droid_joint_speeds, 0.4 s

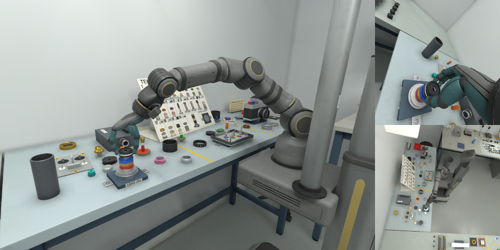R joints -47 45 41 64 -54 51 44, 291 563 87, 0 0 -100, 64 77 0, 33, tips 13 15 105, 20 61 105, 5 61 105. Torso joints 462. Base. Camera -228 772 314, 74 -62 -27, -64 -77 2

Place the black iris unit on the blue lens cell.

[0.00, 0.01, -0.03, 0.06, -0.02, -0.07, 0.05, 0.77, 0.000, 0.000, 0.000, 0.000, 0.000, 0.000, 0.000, 0.000, 0.000, 0.000, 0.000, 0.000, 0.000]
